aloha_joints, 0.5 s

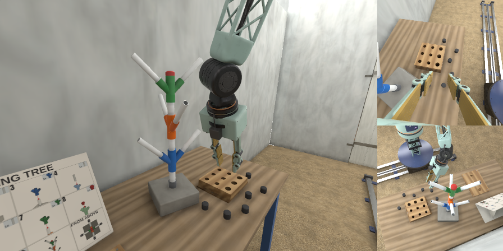R joints -7 51 109 -57 30 -33, 789 -46 229, 9 -41 -91, -100 -7 -7, 52. Torso joints 157. Camera 511 494 534, 63 -73 -27, -75 -66 1
[-0.125, 0.882, 1.911, -0.989, 0.519, -0.584, 0.29, 0.157]

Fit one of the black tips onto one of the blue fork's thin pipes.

[-0.276, 1.127, 1.898, -1.430, 0.751, -0.145, 0.29, 0.157]
